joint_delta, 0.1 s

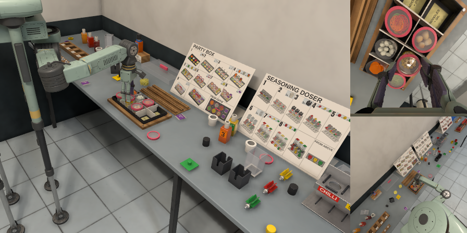R joints 101 94 -81 122 -81 95 67, 536 -260 77, 0 0 -100, -72 -69 0, 57. Torso joints 614. Base. Camera 63 -1466 819, 44 71 -55, 87 -49 7

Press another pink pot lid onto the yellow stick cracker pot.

R500500499500499499500482 B500500500
